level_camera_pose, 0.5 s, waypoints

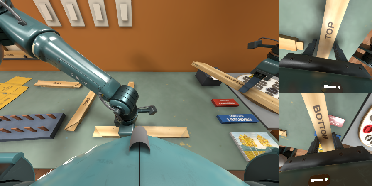R 432 258 271, 1 100 1, 87 -1 49, 42. L -38 399 150, 0 100 -1, -1 -1 -100, 58. Base. Head 0 47. Camera 1217, 0 73 68, 100 0 0
R608564318501600501587499549042 L490600287500600499499499400058 B500500500 E500500

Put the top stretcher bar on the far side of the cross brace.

R608564318500600500587500549032 L490600287501600499498499400032
